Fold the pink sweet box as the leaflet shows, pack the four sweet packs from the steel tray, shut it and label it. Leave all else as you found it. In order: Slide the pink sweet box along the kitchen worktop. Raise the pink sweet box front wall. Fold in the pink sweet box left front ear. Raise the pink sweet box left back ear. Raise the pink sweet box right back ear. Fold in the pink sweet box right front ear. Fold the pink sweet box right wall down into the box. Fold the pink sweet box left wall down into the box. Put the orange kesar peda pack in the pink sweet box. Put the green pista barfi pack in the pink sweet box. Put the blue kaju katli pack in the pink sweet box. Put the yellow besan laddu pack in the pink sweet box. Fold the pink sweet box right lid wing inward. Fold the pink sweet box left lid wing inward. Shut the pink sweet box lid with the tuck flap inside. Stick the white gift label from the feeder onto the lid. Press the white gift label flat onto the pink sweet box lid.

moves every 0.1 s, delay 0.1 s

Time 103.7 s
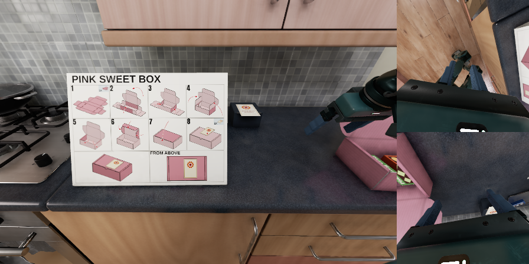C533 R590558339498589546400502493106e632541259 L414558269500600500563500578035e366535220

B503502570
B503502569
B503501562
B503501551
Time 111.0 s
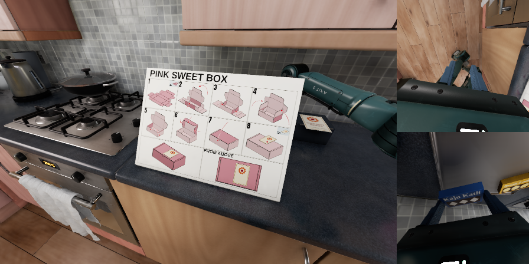C533 R568573399483582555405502468090e605539303 L414558269500600500563500578035e366535220

R510486450506506501500
R511486448505507501500
R513487447504507501500
R515488447504508501500
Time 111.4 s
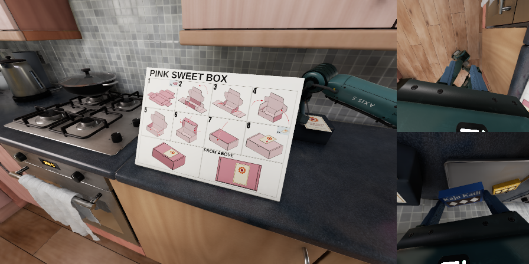C533 R574567377488577563403503478090e621539285 L414558269500600500563500578035e366535220

R517489448503509501500
R519489449502509501500
R521490449501510501500
R523491449500511501500
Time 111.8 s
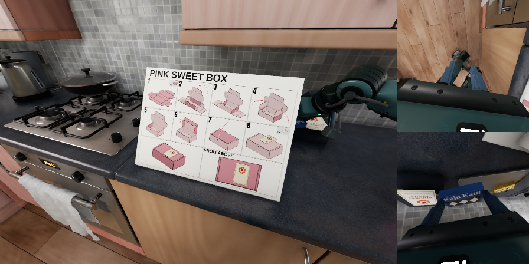C533 R582563356496575566400502492090e630541266 L414558269500600500563500578035e366535220

R525492450499511501500
R528493451497512502500
R532495451496513502500e503511456
R534496452494514502500e502513459
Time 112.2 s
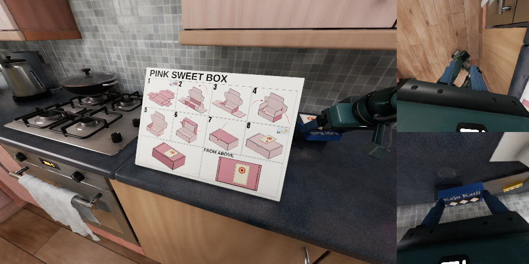C533 R593560338505577564400500508090e633544247 L414558269500600500563500578035e366535220

R536497454493514502500e499513463
R538498456494513501500
R540499458495511501500
R542500459496508501500
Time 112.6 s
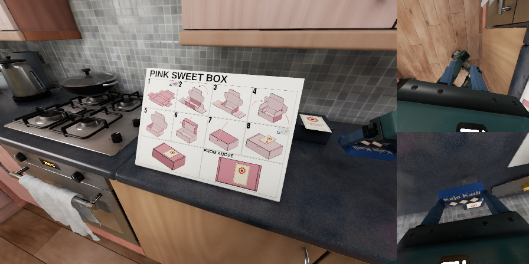C533 R608559319514582556403499526090e632550229 L414558269500600500563500578035e366535220

R543500461497506500500e488516459
R544501464497505500500e487517464
R545502466498504500500e485514467
R547503468499503500500e485511471
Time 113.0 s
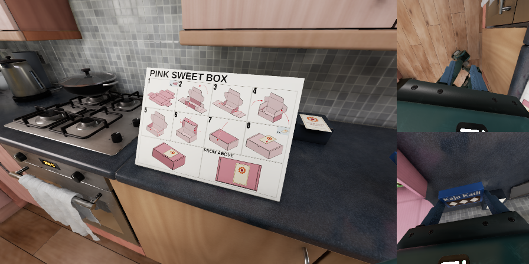C533 R627560303518584552406499533090e626556213 L414558269500600500563500578035e366535220

R548503469499503500500e487510477
R548503472499503500500e489507482
R549504474499502500500e492503488
R551506477499502500500e495502492
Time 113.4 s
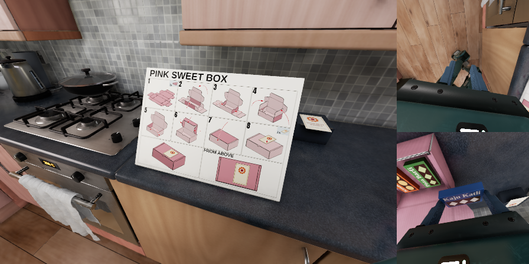C533 R650562290519585550407499537090e622560205 L414558269500600500563500578035e366535220

R552506479e498501497
R551506482500502499500e501498501
R549506484e503497504
R538505488
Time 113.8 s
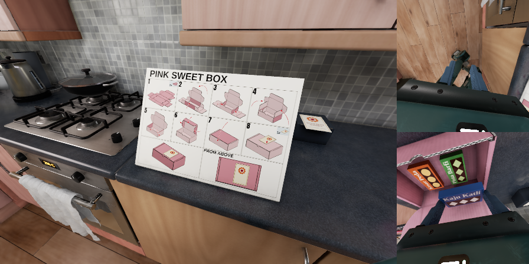C533 R669564283520585549408499538090e622559205 L414558269500600500563500578035e366535220

R525503493
R512501497
hold
hold
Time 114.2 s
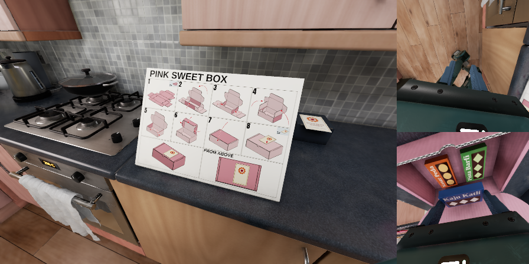C533 R676565281520585549408499538090e622558206 L414558269500600500563500578035e366535220

hold
hold
R501506503
R502513505
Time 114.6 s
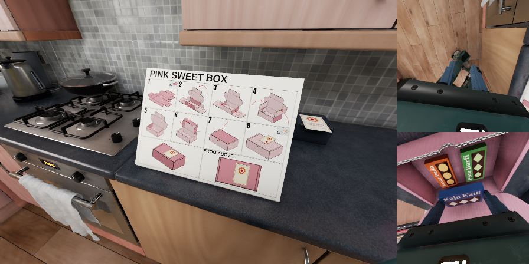C533 R676566282520585549408500538090e622559206 L414558269500600500563500578035e366535220

R503522508
R503529510e498512502
R503526508
R502519505
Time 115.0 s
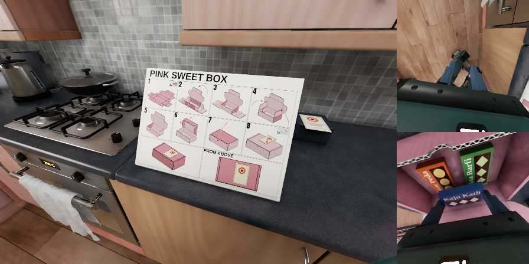C533 R677577285520585549408500538090e622562206 L414558269500600500563500578035e366535220

R501514501
R500511500500500500510
R499506500
hold
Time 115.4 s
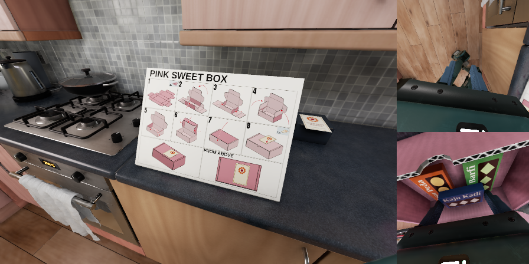C533 R677581285520585549408500538100e621564206 L414558269500600500563500578035e366535220

R500500500
hold
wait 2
R500492500
R499482499
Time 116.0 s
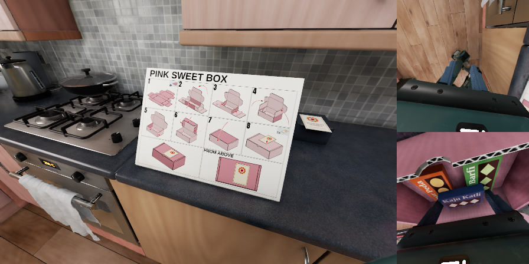C533 R677579285520585549408500539100e621563206 L414558269500600500563500578035e366535220

R498473495e504492503
R496469490e502492500
R493468483e500492496
R489471480499500500506
